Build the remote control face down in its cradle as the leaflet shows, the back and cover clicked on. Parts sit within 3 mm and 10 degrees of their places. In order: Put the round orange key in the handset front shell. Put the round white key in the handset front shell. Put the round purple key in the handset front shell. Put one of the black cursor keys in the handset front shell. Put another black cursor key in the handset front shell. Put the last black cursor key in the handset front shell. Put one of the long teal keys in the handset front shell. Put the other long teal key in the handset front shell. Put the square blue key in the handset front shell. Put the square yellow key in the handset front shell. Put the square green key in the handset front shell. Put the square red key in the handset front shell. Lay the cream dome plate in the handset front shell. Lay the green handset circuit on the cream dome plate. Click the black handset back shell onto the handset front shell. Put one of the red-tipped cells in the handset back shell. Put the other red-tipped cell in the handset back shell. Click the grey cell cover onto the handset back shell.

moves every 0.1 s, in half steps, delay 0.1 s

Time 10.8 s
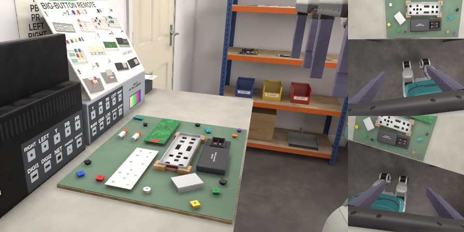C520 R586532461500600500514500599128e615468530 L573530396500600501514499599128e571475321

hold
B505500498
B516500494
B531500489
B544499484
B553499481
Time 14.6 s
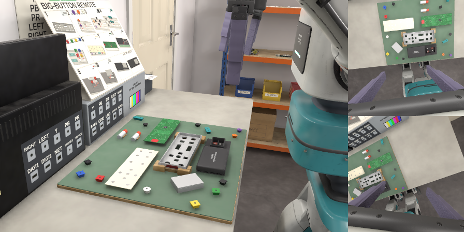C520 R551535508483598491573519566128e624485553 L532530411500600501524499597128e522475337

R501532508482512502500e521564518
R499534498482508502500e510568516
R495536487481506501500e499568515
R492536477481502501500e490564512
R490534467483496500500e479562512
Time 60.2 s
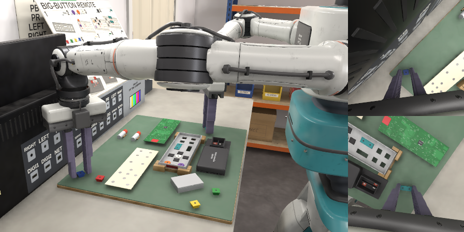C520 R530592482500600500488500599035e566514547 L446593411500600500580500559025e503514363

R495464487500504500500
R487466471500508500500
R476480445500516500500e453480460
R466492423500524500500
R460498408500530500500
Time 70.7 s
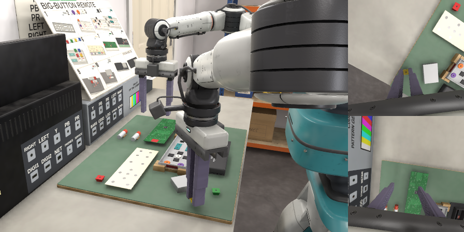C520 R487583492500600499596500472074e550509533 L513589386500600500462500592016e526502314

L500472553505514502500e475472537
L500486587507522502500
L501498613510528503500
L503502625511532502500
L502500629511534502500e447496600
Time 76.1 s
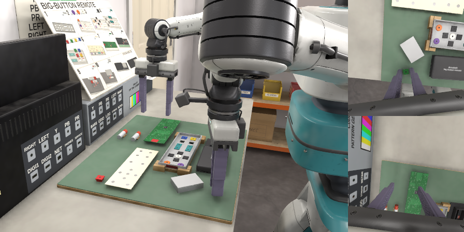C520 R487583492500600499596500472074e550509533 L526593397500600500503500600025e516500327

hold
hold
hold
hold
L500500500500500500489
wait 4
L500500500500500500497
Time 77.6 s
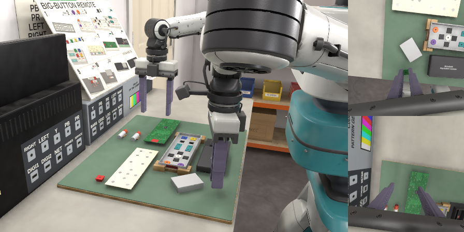C520 R487583492500600499596500472074e550509533 L525588399500600500503500600016e517498327

L473488582498510501500
L465498609500514500500
L461500621500516500500
L460500623500516500500e470502617
L460502625502514499500
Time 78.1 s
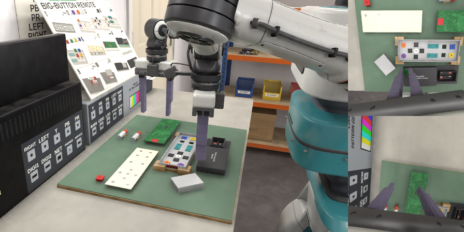C520 R487584492500600500596500472074e550509533 L517585425500600499515501599016e508495351

L460500623503514501500
L461500616503514501500
L468506595503512501500
L476514564501508502500
L485514535
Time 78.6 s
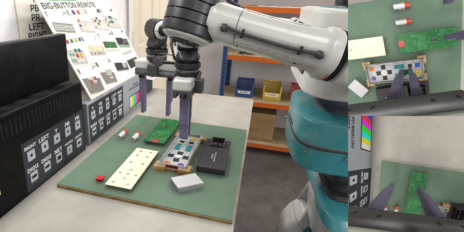C520 R487584492500600499596500472074e550509533 L509586455501600499526501596016e506500381

L494506513503502501500
hold
hold
hold
L499512498e501496504
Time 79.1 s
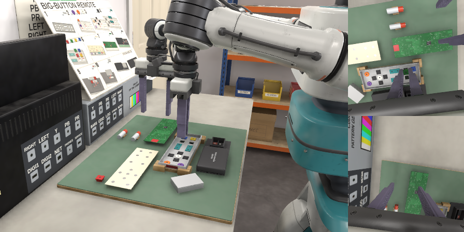C520 R487583492500600499596500472074e550509533 L508587458500600500528500596016e507502385

L499522498e501500502
L502520499e499508503
L500514500
L500506500
hold
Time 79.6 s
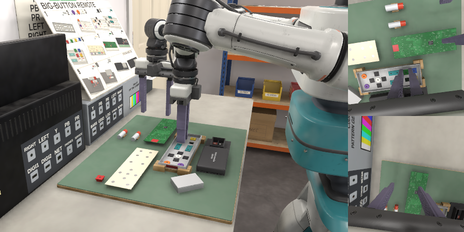C520 R487583492500600499596500472074e550509533 L508591457500600500528500596016e507503385

hold
hold
L500500500500500500509
hold
hold
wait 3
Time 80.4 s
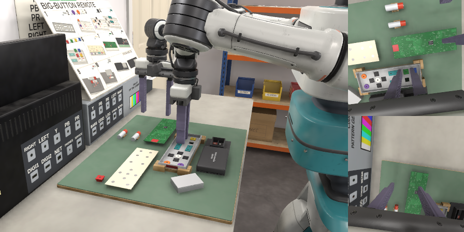C520 R487583492500600499596500472074e550509533 L508591457500600500528500596025e507503385

L500498500
L500484500
L497472499
L490472489
L476480475
L454488451500498500500
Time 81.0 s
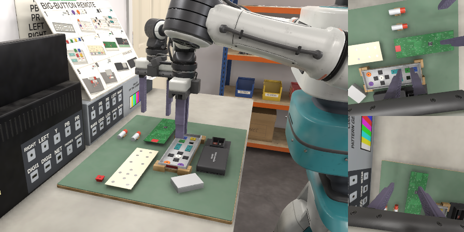C520 R487583492500600499596500472074e550509533 L506586455500600500528500596025e506500382

L435496432500496500500
L422500420500496500500e495500434
L417502413498494501500
L417500411
L417500411500496500500
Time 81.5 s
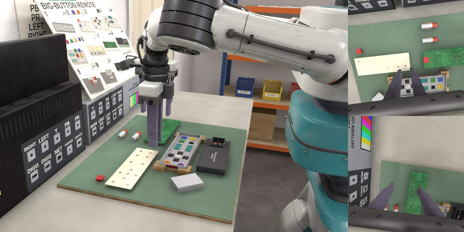C520 R487584492500600499596500472074e550509533 L487585436500600500524500597025e505501367

L415500412500494500500e504508447
L415500414e506506457
L421500418498496501500e507506466
L430502423498496501500
L448506445
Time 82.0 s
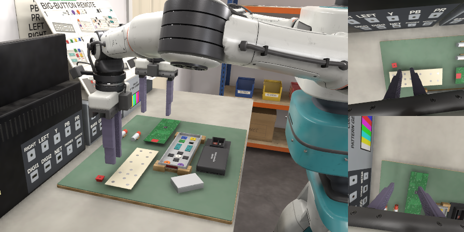C520 R487584492500600499596500472074e550509533 L463585413500600500520500598025e505504354

L467512467501498502500
L484510487
hold
L500500500498500501500
hold
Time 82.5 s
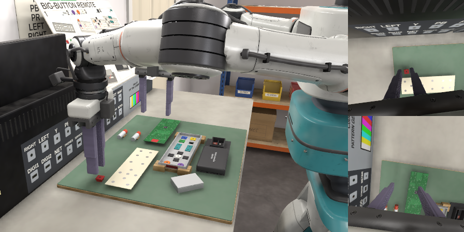C520 R487583492500600499596500472074e550509533 L457587407500600500519500598025e506506351

L500502500
L506514500
L513530500
L510530498
L504522501
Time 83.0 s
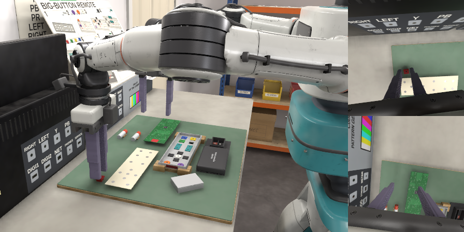C520 R487583492500600499596500472074e550509533 L459592407500600500519500598025e505508350

hold
hold
L500500500
hold
L500500500500500500489
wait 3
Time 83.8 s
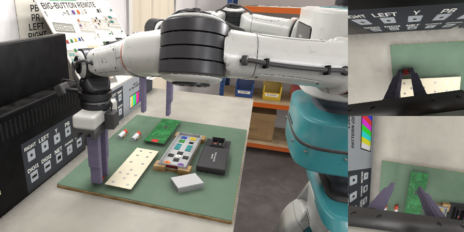C520 R487583492500600499596500472074e550509533 L459593407500600500519500598025e505509350

L500498500500500500496
L500484500
L501470502
L510464511
L525466523e503474503
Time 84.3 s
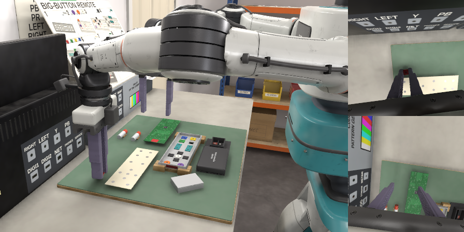C520 R487583492500600499596500472074e550509533 L459590407500600500519500598016e506507350

L551480545500502500500e502474510
L573494567500504500500e499482520
L586500579499504498500e496486531
L590500584501504497500
L591500586502506499500
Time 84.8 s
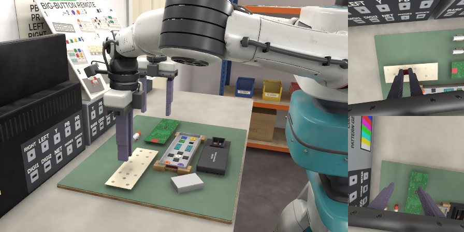C520 R487584492500600499596500472074e550510533 L475585421499600499521501598016e506502354

L593500585
L593500585499504498500e498488565
L593500585499506498500e501488574
L587500581e504494575
L580502573502504499500e506498570
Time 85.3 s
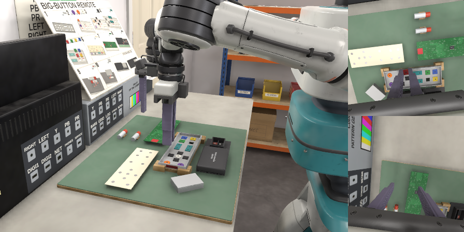C520 R487584492500600499596500472074e550509533 L501585443500600499526501597016e505499371

L558508553
L536512534502502499500
L516510515
hold
hold
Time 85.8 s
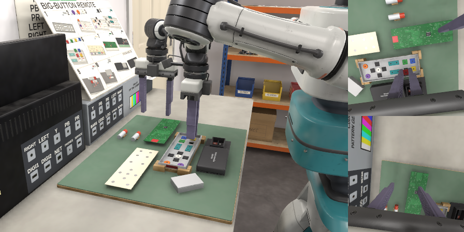C520 R487584492500600499596500472074e550509533 L515587456500600500528500596016e507499384

hold
L500510500500486500500
L500520500500476500500
L500520500500482500500
L499514498
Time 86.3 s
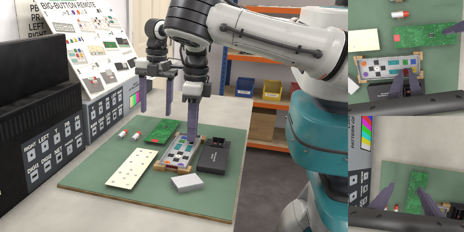C520 R487584492500600499596500472074e550509533 L515589456500600500519500598016e507500384

hold
L500504500
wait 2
L500504500500500500540
L500504500500500500540
L500504500500500500540
L500504500500500500540
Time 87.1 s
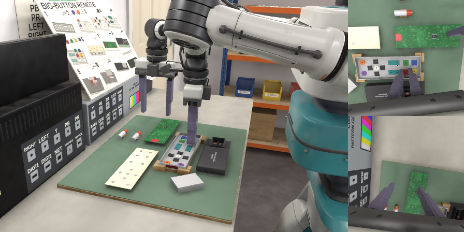C520 R487583492500600499596500472074e550509533 L515591455500600500516500599022e507501384

L500502500500500500525
hold
L500490500
L500476500
L494470496500508500500
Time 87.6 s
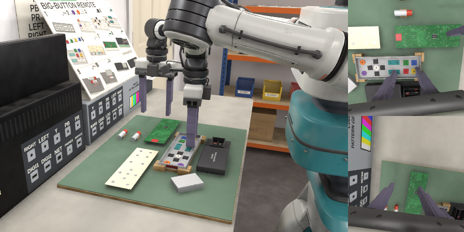C520 R487583492500600499596500472074e550509533 L515589455500600500516500599058e507500384

L486476486500520500500
L468484469500540500500e496494465
L447494449500568500500e493502445
L434498435500588500500e491514435
L427500429500596500500e494518430
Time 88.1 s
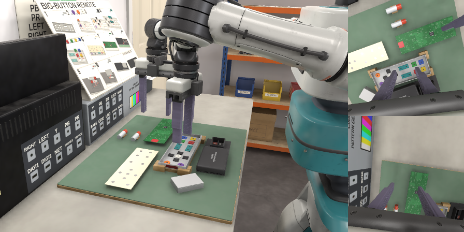C520 R487583492500600499596500472074e550509533 L504585445500600500560500580058e505500372

L424500426498600501500e498516435
L423502424498604501500e501516438
L425500427500602500500e503516444
L428500431500596500500e504514454
L441504443498578501500
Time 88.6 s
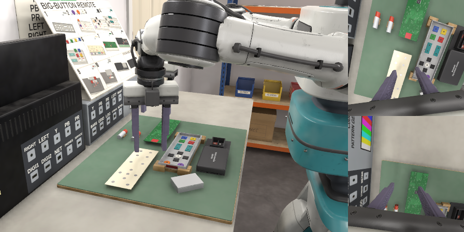C520 R487583492500600499596500472074e550509533 L485585428500600501600500508058e505504358

L461508463498554501500
L480506480499530503500
L493504492
L499502498500502500500
hold
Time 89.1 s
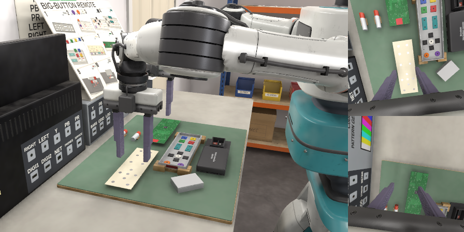C520 R487583492500600499596500472074e550509533 L477586421500600500596500473058e505507352

hold
L498502494500500500516
L498504490
L499508492
L499510496
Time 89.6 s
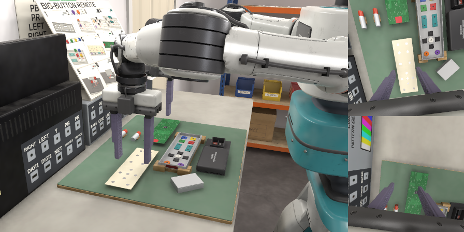C520 R487583492500600499596500472074e550509533 L477587419500600500596500473074e505507351

L500512500
L500514500
L500514500
L500514500
L500516500
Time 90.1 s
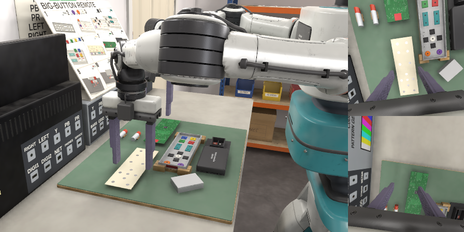C520 R487583492500600499596500472074e550509533 L476591419500600500596500472074e505509351

L500514500
L500508500
hold
hold
L500500500500500500487
hold
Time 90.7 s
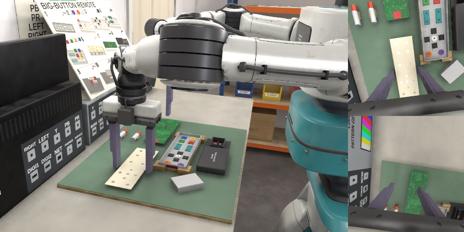C520 R487583492500600499596500472074e550509533 L477593419500600500596500472074e505510351

hold
hold
L498496501
L498480501500500500496
L503462503e503474501
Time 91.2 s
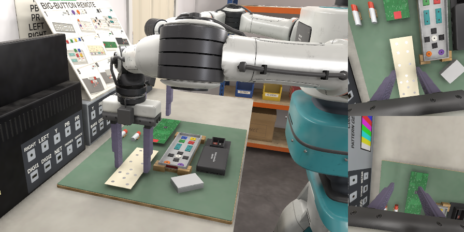C520 R487584492500600499596500472074e550509533 L476592419500600500596500473064e505510351

L517462511e501476504
L535472526e500482511
L566486553e496486529
L595496574e493490545
L607500582e492490560
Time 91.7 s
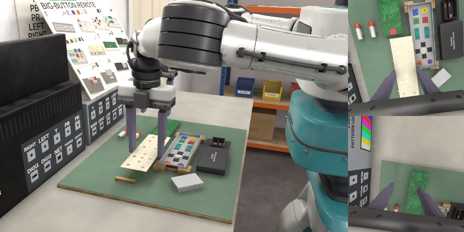C520 R487584492500600499596500472074e550509533 L491585429500600500596500473063e505504357

L603502579
L579506559
L549512535
L521508516
L506504504
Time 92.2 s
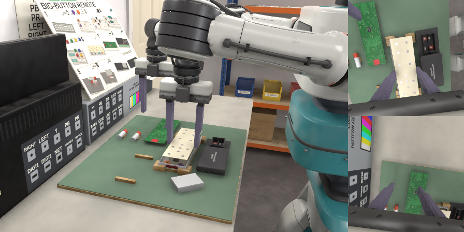C520 R487584492500600499596500472074e550509533 L509587442500600500596500473063e504504369

hold
hold
L492502496
L486506492
L489510493
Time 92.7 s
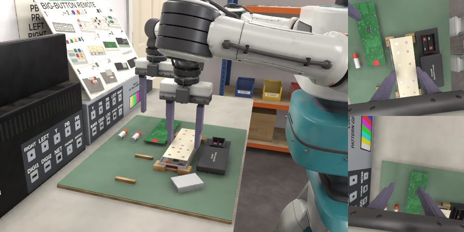C520 R487584492500600499596500472074e550509533 L508587442500600500596500472063e504505368

L496510499
L500510500
L500508500
L500504500
hold
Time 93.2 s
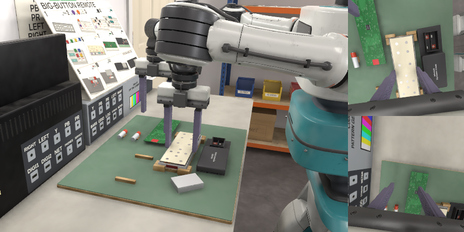C520 R487583492500600499596500472074e550509533 L507590441500600500596500473063e504506368

hold
hold
L500500500500500500513
hold
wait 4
R506502494 L500498500
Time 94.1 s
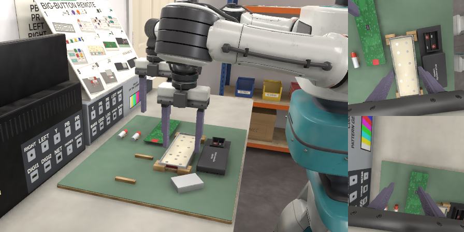C520 R487583492500600499596500472074e550509533 L507590441500600500596500473076e504506368

R533512462 L500488500
R555520435 L502478499
R542514451502500499500 L516478492
R515504484 L537484480e505480483
L571492461498498501500e506478475
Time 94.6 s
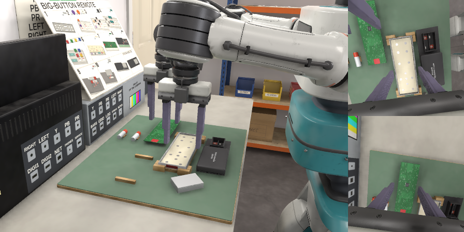C520 R495586482500600500596500473074e550510533 L509586441500600500596500472076e504504367

L602496446e506480464
L614494439500498500500e507482466
L612492440500496500500e506486475
R500502500 L584492457e504488488
L552496473e502492495
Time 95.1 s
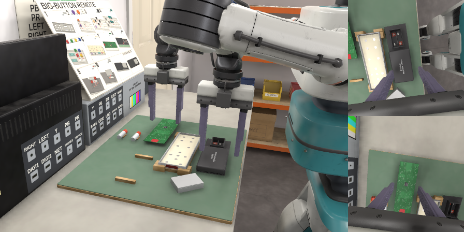C520 R495586482500600500596500472074e550510533 L534584426499600500597501475076e506499359

L525498487499500496500e501496497
hold
hold
R500500500
R499502498
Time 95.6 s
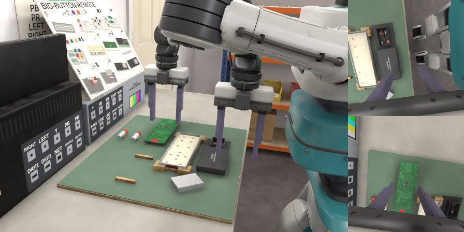C520 R495587482500600500596500472074e550510533 L541583422500600500597500475076e506498358

R498516494
R498532490
R499532492
R499522496
R498510501
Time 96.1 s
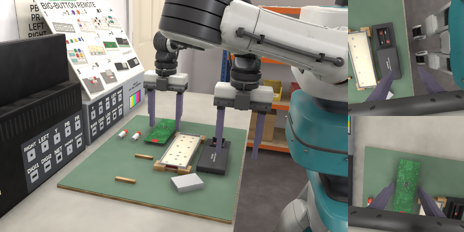C520 R495592481500600500596500472074e549512531 L541583422500600500597500475076e506498358

R500504500
hold
hold
R500500500500500500487
hold
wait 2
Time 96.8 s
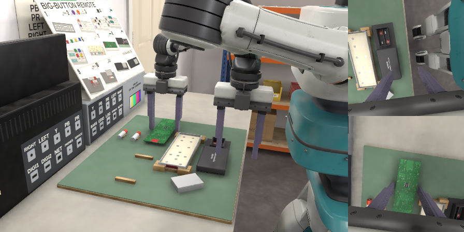C520 R494593481500600500596500472074e548513531 L541583422500600500597500475076e506498358

hold
hold
R500496500
R500480500500500500496
R501464497
R507464485
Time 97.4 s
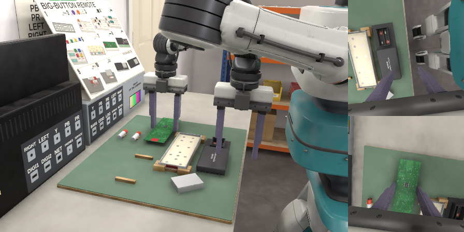C520 R495590481500600500596500472063e549511531 L541583422500600500597500475076e506498358

R515472465
R528484430
R540494400
R546500387
R546500392e470492441
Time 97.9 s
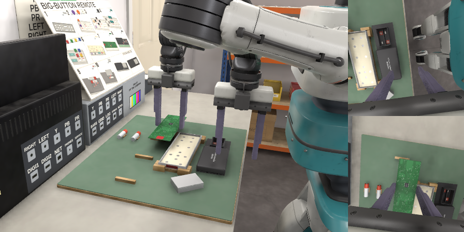C520 R500585466500600501596500472063e545509525 L541583422500600500597500475076e506498358

R534506419497500499500e478494453
R520510450
R509508478
hold
hold
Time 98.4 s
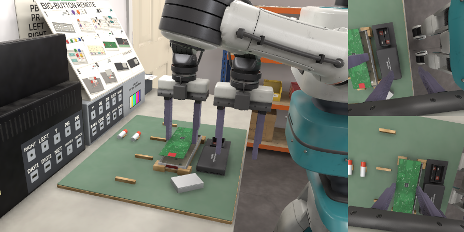C520 R507587447501600500596499472063e539508514 L541583422500600500597500475076e506498358

hold
R504504494
R507508489
R505510492
R503510497
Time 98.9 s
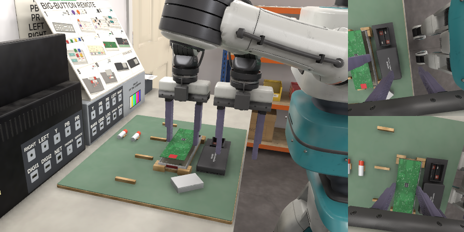C520 R508588446500600500596499472063e539509513 L541583422500600500597500475076e506498358

R500510500
R500508500
R500504500
hold
hold
